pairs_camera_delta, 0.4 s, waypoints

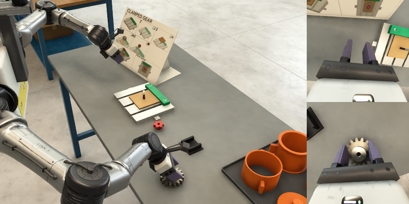R 76 246 1143, 57 60 57, 15 60 -79, 52. L -177 -220 1597, 45 51 74, 53 51 -67, 30. Base. Camera 936, 0 -79 -61

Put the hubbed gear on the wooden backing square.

R: position x=+0 y=+2 z=+2 grip=-23 | L: position x=+0 y=+0 z=+0 | base forward=+0 left=+0 turn_left=+0.0
